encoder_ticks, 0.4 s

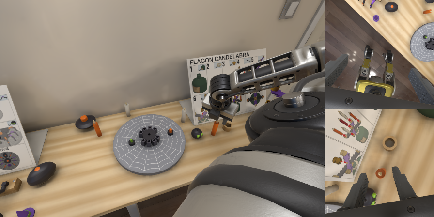R joints 53 109 -88 125 -126 65 -61, 225 -535 883, 3 -41 -91, -100 -6 0, 45. L joints 151 12 -122 72 -31 99 -132, 399 64 1299, 0 0 -100, 0 -100 0, 110. Torso joints 437. Base. Head -48 41. Camera 96 -62 1319, 50 -56 -66, -74 -67 0
2653,3285,1043,3466,613,2791,1352,45,3768,2179,658,2869,1700,3176,542,110,437,0,0,2048,1502,2517

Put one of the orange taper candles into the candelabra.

2611,3211,984,3387,543,2717,1413,31,3768,2179,658,2869,1700,3175,543,110,437,0,0,2048,1502,2517
